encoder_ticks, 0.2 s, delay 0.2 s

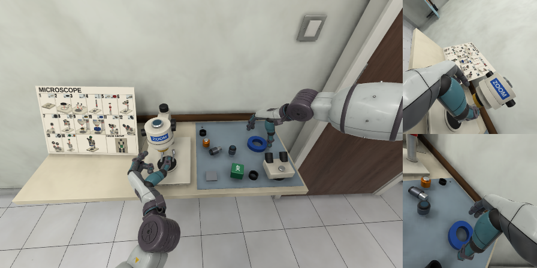R joints 122 59 -112 99 70 -35 27, 793 -301 812, 0 0 -100, 92 40 0, 106, tips 21 -5 154, 34 122 155, 9 122 155. L joints 19 13 -25 128 -64 -53 149, 636 140 868, 95 -30 -5, -30 -95 -1, 44, tips 22 -13 153, 21 -102 155, 9 -54 92. Torso joints 393. Base. Head -3 43. Camera 233 -4 1349, 73 -4 -68, -5 -100 0
3434,2721,779,3171,2847,1650,2358,106,21,-5,154,34,122,155,9,122,155,2263,2190,1764,3499,1321,1439,3746,44,22,-13,153,21,-102,155,9,-54,92,393,0,0,2048,2014,2535

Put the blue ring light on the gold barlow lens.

3428,2721,779,3171,2839,1653,2364,106,21,-5,153,34,122,155,9,122,155,2263,2190,1764,3499,1320,1440,3747,44,21,-14,153,21,-102,155,9,-54,92,393,0,0,2048,2015,2535
